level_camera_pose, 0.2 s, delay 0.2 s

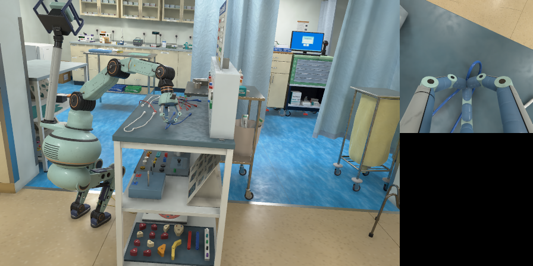R -112 447 1392, 17 90 -41, -98 21 5, 2, tips 0 -8 133, 9 5 133, -7 5 133. Base. Camera 1336, 2 33 94, 100 -7 0
R472612598517590459402521505002t500500500i500500500m500500500 B500500500

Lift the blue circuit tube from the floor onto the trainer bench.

R472612597516590459402520505000t500508495i488493491m510493491
